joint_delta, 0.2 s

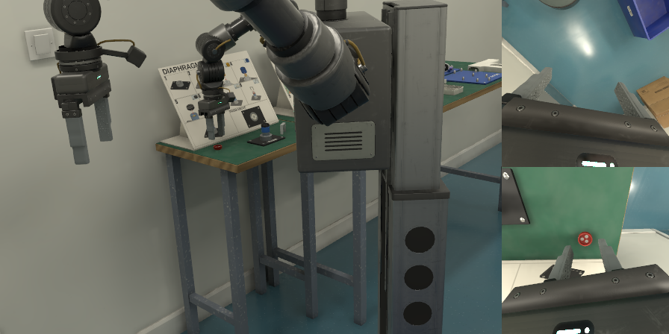R joints -41 111 13 101 -59 10 142, 393 -594 54, 0 0 -100, 49 87 0, 45. L joints 149 41 -135 112 -75 38 148, 454 358 315, 0 0 -100, 0 100 0, 110. Torso joints 680. Base. Camera 134 1213 563, 8 -94 -33, -100 -6 -7

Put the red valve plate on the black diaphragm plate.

R457502508491532490501500 B500500500
